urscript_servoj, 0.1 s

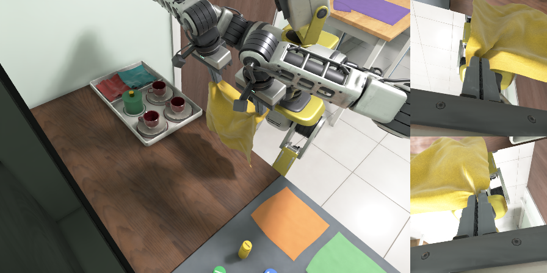R joints 131 38 -101 110 144 -97 80, 285 -116 269, -34 6 -94, -15 -99 -1, 2. L joints 120 21 -91 96 138 -104 71, 311 49 270, -34 5 -94, -15 -99 0, 2. Torso joints 306. Base. Camera 813 236 750, -53 -38 -76, -63 78 5
servoj([2.2813, 0.6645, -1.7674, 1.9143, 2.5205, -1.6937, 1.3911]) # right
rq_move(250) # right
servoj([2.0943, 0.3666, -1.5818, 1.6718, 2.4061, -1.8174, 1.2469]) # left
rq_move(251) # left
set_torso([0.306])
set_base([0.000, 0.000, 0.0000])

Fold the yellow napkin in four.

rq_move(245) # right
rq_move(246) # left
